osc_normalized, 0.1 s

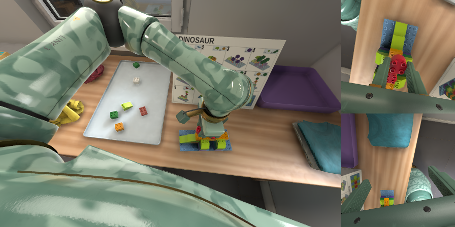R 417 -488 356, 0 0 -100, -85 -53 0, 110. L 351 -38 122, 0 1 -100, 95 32 0, 30. Base. Camera 176 20 507, 46 15 -87, 31 -95 0

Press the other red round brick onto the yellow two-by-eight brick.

[0.000, 0.000, 0.000, 0.000, 0.000, 0.000, -1.00, -0.007, -0.017, -0.011, 0.000, 0.000, 0.000, 1.00, 0.000, 0.000, 0.000]
